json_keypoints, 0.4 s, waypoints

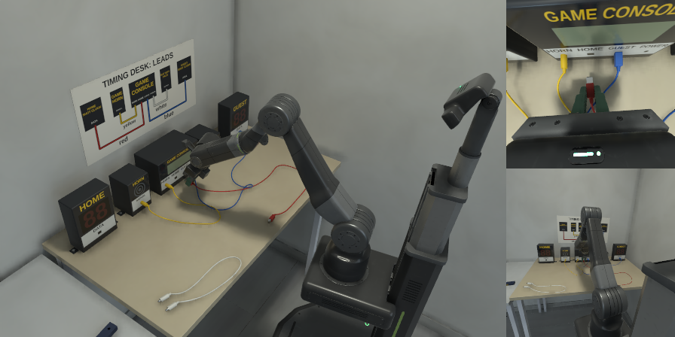R 707 -103 61, 41 -7 -91, -15 -99 0, 14. Base. Camera 11 1055 1131, 28 -75 -60, -92 -38 4
{"arm": {"points": [657.4, -95.4, 169.6, 709.6, -86.5, 60.6, 704.3, -120.1, 60.6]}, "base": [0.0, 0.0, 0.000]}

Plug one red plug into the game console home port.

{"arm": {"points": [687.9, -98.7, 158.1, 739.7, -95.0, 49.0, 734.2, -122.4, 49.0]}, "base": [-0.2, 0.0, 0.000]}
